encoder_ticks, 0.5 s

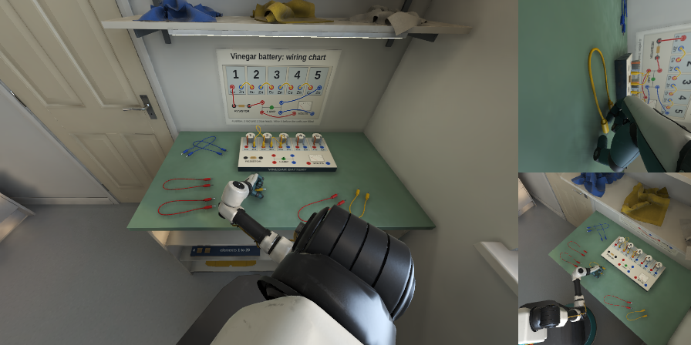R joints 1 14 97 -40 -87 22, 351 -462 853, -42 -55 -72, 79 -61 0, 12, tips 17 28 106, 17 66 108, 6 43 74, -10 40 66, -21 39 60. Torso joints 380. Base. Head -50 45. Camera 51 -67 1484, 44 -54 -72, -77 -64 1
2059,2209,3148,1590,1057,2299,12,17,28,106,17,66,108,6,43,74,-10,40,66,-21,39,60,380,0,0,2048,1473,2560

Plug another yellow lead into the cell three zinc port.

2056,2208,3141,1589,1064,2306,12,17,28,106,17,66,108,7,44,74,-10,40,66,-22,39,59,380,0,0,2048,1474,2560
